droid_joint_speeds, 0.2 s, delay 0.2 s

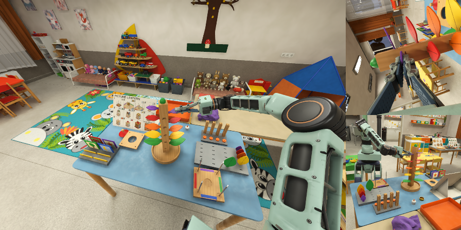R joints 5 55 40 78 47 76 -31, 450 425 394, -51 83 -21, 14 -16 -98, 3. Torso joints 387. Base. Camera -8 180 793, 65 40 -64, 52 -85 0

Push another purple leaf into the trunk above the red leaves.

[-0.01, -0.01, 0.01, 0.04, 0.01, -0.04, -0.02, 1.00, 0.000, 0.000, 0.000, 0.00]
